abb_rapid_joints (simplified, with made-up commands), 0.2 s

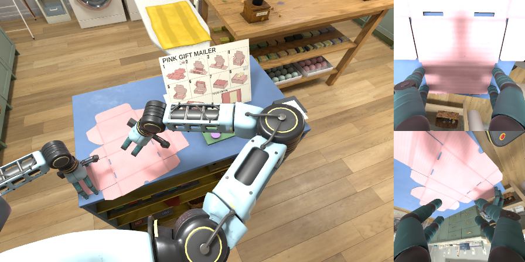R joints 112 60 -116 127 86 -49 -74, 451 -121 992, 31 39 -87, -79 62 0, 60, tips 19 -38 131, 19 38 131, -19 38 131, -19 -38 131. L joints 61 36 -84 99 64 -82 79, 438 112 812, 0 0 -100, -97 -25 0, 112, tips 19 66 131, 19 -68 130, -19 -67 130, -19 64 131. Torso joints 710. Base. Camera 26 -212 1627, 53 -17 -83, -27 -96 2
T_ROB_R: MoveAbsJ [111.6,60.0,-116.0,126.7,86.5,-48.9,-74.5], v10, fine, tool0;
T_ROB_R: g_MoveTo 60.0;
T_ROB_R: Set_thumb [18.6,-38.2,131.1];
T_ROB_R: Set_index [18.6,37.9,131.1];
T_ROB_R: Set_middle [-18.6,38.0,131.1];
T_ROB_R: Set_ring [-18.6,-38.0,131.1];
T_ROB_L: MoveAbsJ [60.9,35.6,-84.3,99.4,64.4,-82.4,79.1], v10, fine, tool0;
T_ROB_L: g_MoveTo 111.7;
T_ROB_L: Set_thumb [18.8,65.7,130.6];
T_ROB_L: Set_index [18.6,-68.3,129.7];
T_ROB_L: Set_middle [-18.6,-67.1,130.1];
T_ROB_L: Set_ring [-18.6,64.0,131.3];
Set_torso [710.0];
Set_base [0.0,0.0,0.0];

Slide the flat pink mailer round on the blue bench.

T_ROB_R: MoveAbsJ [111.7,60.0,-116.0,126.7,86.5,-49.0,-74.4], v10, fine, tool0;
T_ROB_R: g_MoveTo 59.7;
T_ROB_R: Set_thumb [18.6,-37.5,131.2];
T_ROB_R: Set_index [18.6,37.7,131.4];
T_ROB_R: Set_middle [-18.6,37.8,131.4];
T_ROB_R: Set_ring [-18.6,-37.8,131.4];
T_ROB_L: MoveAbsJ [56.9,43.3,-84.5,111.5,60.9,-82.7,92.7], v300, fine, tool0;
T_ROB_L: g_MoveTo 102.8;
T_ROB_L: Set_thumb [18.8,62.0,132.1];
T_ROB_L: Set_index [18.6,-60.3,132.7];
T_ROB_L: Set_middle [-18.6,-60.3,132.1];
T_ROB_L: Set_ring [-18.6,61.0,132.3];
Set_base [-0.1,0.1,0.0];
